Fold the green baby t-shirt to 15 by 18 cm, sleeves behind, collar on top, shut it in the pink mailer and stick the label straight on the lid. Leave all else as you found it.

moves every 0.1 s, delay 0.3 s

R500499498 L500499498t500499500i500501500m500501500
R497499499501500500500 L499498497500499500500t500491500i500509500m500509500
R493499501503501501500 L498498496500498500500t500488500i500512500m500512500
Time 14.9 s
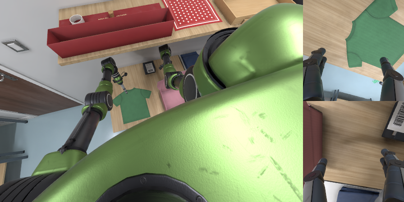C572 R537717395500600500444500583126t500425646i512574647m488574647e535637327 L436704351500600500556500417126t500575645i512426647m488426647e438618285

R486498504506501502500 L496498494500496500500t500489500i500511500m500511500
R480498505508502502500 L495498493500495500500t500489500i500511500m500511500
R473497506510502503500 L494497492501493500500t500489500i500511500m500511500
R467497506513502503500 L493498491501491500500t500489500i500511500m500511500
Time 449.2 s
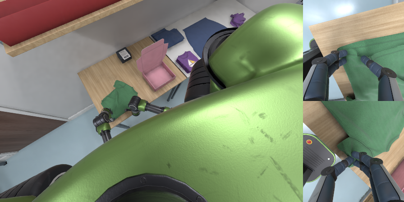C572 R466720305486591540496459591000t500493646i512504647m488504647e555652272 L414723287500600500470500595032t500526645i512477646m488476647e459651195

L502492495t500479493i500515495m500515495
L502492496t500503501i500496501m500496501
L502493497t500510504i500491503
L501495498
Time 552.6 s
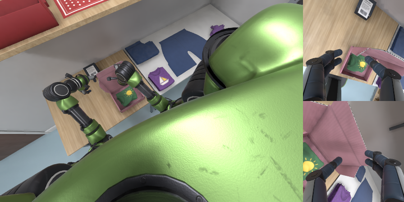C572 R443651347454553571499419559055t500464646i512535647m488536647e530655280 L402652322488593533557479580055t500536646i512465647m488464647e437653230

R481506519512493493500 L495499500497500498500
R483509519511495495500 L495499500497499498500
R489512514509497497500 L496500500497500498500
R495513507507498500500 L497499500498500499500
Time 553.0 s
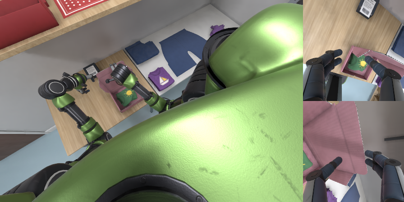C572 R437652350451546574485412545055t500464646i512535647m488536647e527655280 L400651322491595530556480581055t500536646i512465647m488464647e434652233

R499513502505499502500 L499499500
R501509499
hold
hold
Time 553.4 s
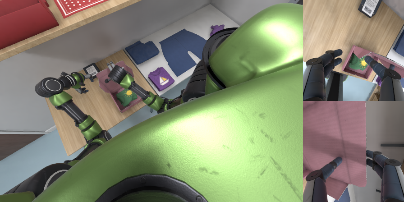C572 R433655361449540577479408533055t500464646i512535647m488536647e526653286 L398650327493596526555482581055t500536646i512465647m488464647e432650240

hold
R501500500501500501500
R501500499502500501500
R502500498504500502500 L501499499
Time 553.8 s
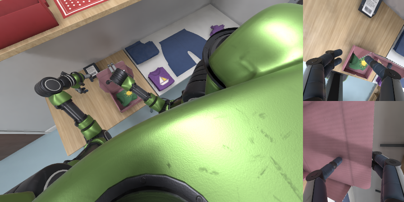C572 R432659356448537577480407531055t500464646i512535647m488536647e528655280 L397651323493596526555482582055t500536646i512465647m488464647e432651236

R502500498505500503500
R503500498507500504500
R503501497508500505500i500500499m500500499
R502501497508500506500m500499499
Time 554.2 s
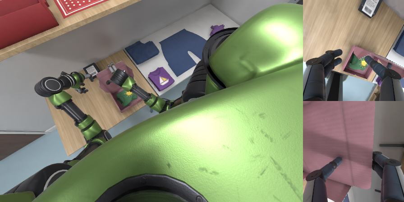C572 R432659356448535578481406529055t500464646i512535647m488536647e529655279 L398651323493596526555482582055t500536646i512465647m488464647e432651236

R502502497508500506500
R502502497509500506500
R503503497509500506500i500499500
R503503497509500506500
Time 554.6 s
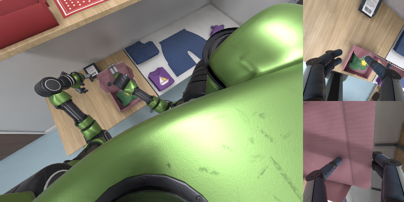C572 R433659355446525581486403521056t500463646i512536647m488536647e533655277 L397651323493596526555482582055t500536646i512465647m488464647e432651236

R503504497509500506500i500498500
R502504497509500506500m500498500
R502504497509500506500
R502505497509500506500i500497500m500497500
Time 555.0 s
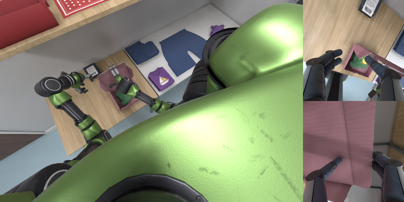C572 R433660355445514582492401512056t500464645i512537646m488536646e538656274 L397651323493596526555482582055t500536646i512465647m488464647e432651236

R502505497509500506500
R503506497509500506500
R503506497509500506500t500499500i500496500
R503507498510500506500m500496499
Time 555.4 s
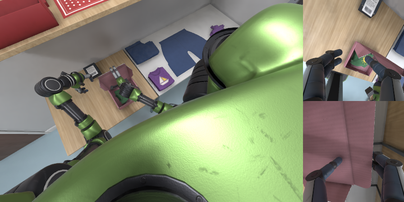C572 R434660354445503583498400503056t500464645i512537647m488537647e542656273 L397651323493596526555482582055t500536646i512465647m488464647e431651236

R502508498510500506500i500495499m500495499
R502509498509500506500
R502511498509500506500t500497501i500494500
R503512498509500506500t500496501i500494500m500494500
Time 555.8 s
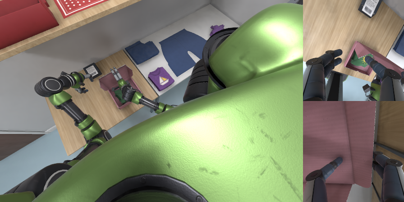C572 R434662353445490583506401492055t500465645i512538647m488538647e545655271 L397651323493596526555482582055t500536646i512465647m488464647e431651236

R502513498509500506500i500493500m500493500
R502514498507500505500t500500501i500496500m500496500
R502514498506500504500t500506499
R502512498505500503500t500511498i500493499m500493499
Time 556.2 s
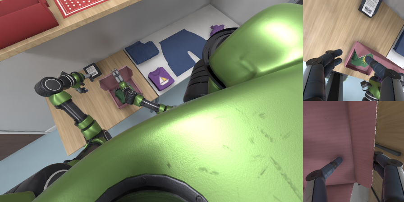C572 R435664352446477581513403481057t500464645i512538647m488538646e547655271 L397651323493596526555482582055t500536646i512465647m488464647e431651236

R502509498504500502500t500513497i500490499m500490499
Rt500495501i500497500m500497500
R501504499i500497500m500497500
R501503499500500500500t500491501
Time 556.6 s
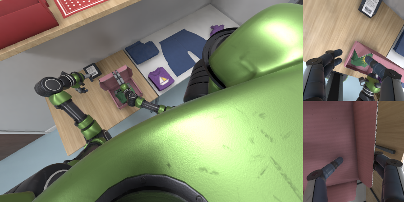C572 R435667352447468579518405474055t500466645i512538647m488538647e547655271 L397651323493596526555482582055t500536646i512465647m488464647e431651236

Ri500495500m500495500
Rm500494500
Ri500493499m500493500
R501502500m500492499
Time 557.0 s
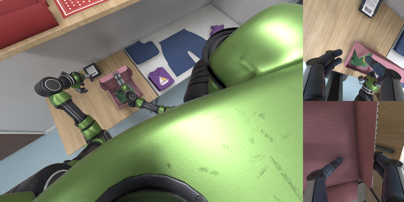C572 R435669351448466578519406471057t500464646i512539647m488539647e547655271 L397651323493596526555482582055t500536646i512465647m488464647e431651236

Ri500492499m500492499
R500503501499500499500i500492499m500492499
R500503501498500498500i500492499m500492499
R499504502497500498500i500491499m500491499
R499504502496500497500
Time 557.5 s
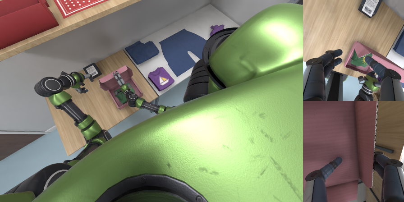C572 R435668351448465578520406472057t500464645i512538647m488538647e547655271 L397651323493596526555482582055t500536646i512465647m488464647e431651236

R498505503496500497500m500490499
R498505503496500497500i500490499
R498505503496500497500m500490499
R498505504495500497500
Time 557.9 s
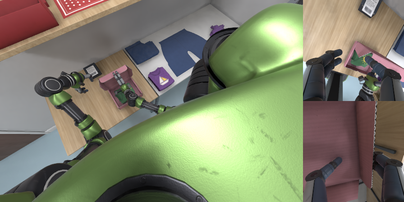C572 R435669352447469579518405474057t500464645i512538647m488538647e546655271 L397651323493596526555482582055t500536646i512465647m488464647e431651236

R497505504495501497500i500491498m500490498
R497506505495501496500
R497506505
R498506505497500497500m500492499
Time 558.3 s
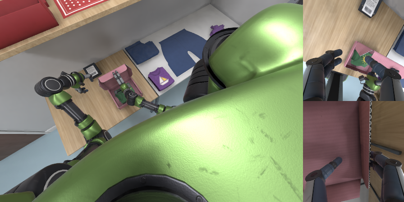C572 R434670353445474580515403479055t500464645i512536647m488536647e546655271 L397651323493596526555482582055t500536646i512465647m488464647e431651236

R498505504497500497500i500493499
R499504503
R499504502498500498500m500493499
Ri500494499
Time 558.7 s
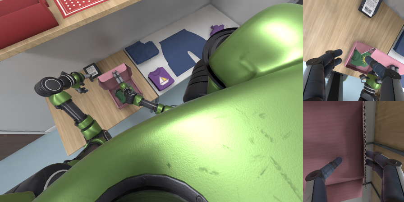C572 R433671355445479581512402483054t500464645i512534646m488534646e544656272 L397651323493596526555482582055t500536646i512465647m488464647e431651236

hold
Ri500494500m500494500
hold
Ri500494500
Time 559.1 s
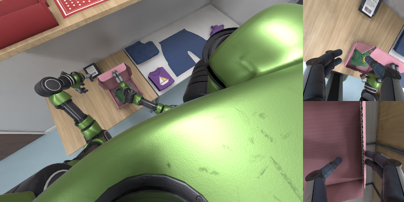C572 R432672356445482581510402485054t500464645i512534646m488534646e543656272 L397651323493596526555482582055t500536646i512465647m488464647e431651236

Ri500494499
R500502500m500494499
R500503501
R499504502499500499500i500495499
R499505503
R498506504
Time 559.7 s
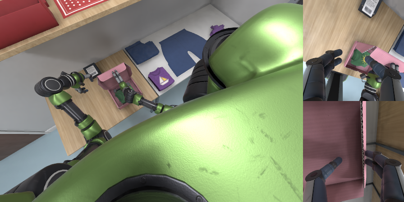C572 R432672356445482581510402486054t500464645i512535647m488535647e543656272 L397651323493596526555482582055t500536646i512465647m488464647e431651236

R498507504498501499500
R498508504
R498508504i500493499
R498509504499500498500
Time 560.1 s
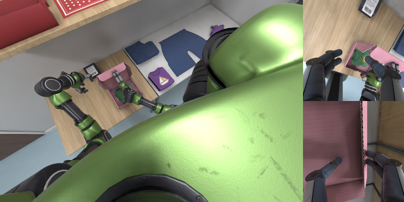C572 R432673357444483581510401486055t500464645i512536647m488536647e542656273 L397651323493596526555482582055t500536646i512465647m488464647e431651236

R499507504
R499506503498500499500m500492499
R499504502m500494499
R500504501
